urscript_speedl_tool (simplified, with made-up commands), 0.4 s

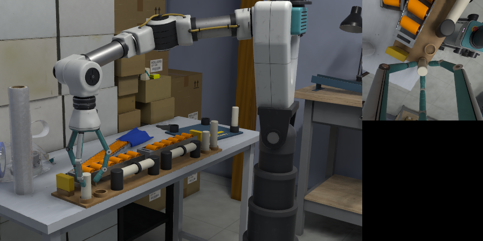R -250 486 1274, 0 100 0, 80 0 -59, 38, tips 0 -25 199, 22 13 199, -22 13 199. Base. Camera 1307, 1 24 97, 100 -2 0

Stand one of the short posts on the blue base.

speedl(in_tool([0.000, 0.000, 0.000, 0.00, 0.00, 0.00]), a=5)
rq_move(216)
set_thumb([0.000, 0.012, 0.000])
set_index([-0.011, -0.006, 0.000])
set_middle([0.012, -0.006, 0.000])
set_base([0.000, 0.000, 0.000])
